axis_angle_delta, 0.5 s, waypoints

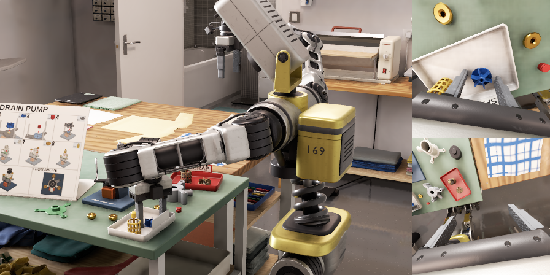R 370 -350 360, 0 0 -100, 0 -100 0, 110. L 372 152 17, 0 0 -100, -53 -85 0, 57. Base. Camera -466 1484 704, 43 -86 -27, -89 -45 0

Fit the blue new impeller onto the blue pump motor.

right position: 0.0 0.0 0.0
left position: 0.0 0.0 -0.1; rotation: -0.32 -0.94 0.10 0.2; gripper: 1.7
base: 0.0 0.0 0.0
